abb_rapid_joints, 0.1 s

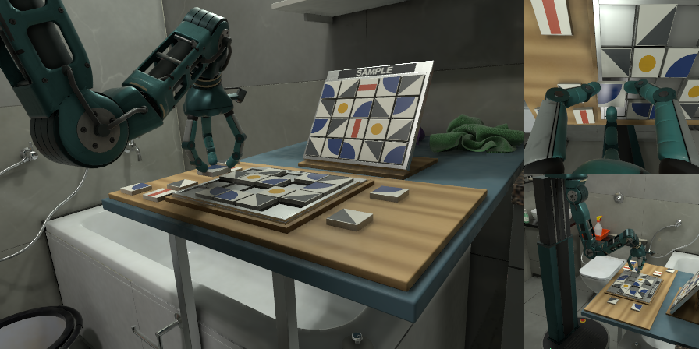R joints -11 9 117 33 -98 136, 426 129 71, 3 1 -100, -38 -92 -2, 43, tips 0 -28 152, 26 15 152, -27 16 152. Torso joints 732. Base. Camera 43 -473 211, 62 75 -24, 75 -65 -8
MoveAbsJ [-11.3,8.8,117.3,32.7,-97.9,136.3], vmax, fine, tool0;
g_MoveTo 43.2;
Set_thumb [0.0,-28.2,152.3];
Set_index [26.2,15.1,152.4];
Set_middle [-27.0,15.6,151.8];
Set_torso [732.4];
Set_base [0.0,0.0,0.0];

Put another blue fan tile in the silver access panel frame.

MoveAbsJ [-10.0,8.2,117.8,33.2,-98.8,135.5], vmax, fine, tool0;
g_MoveTo 28.3;
Set_thumb [0.0,-23.1,150.5];
Set_index [18.0,10.6,149.6];
Set_middle [-21.7,13.2,150.3];
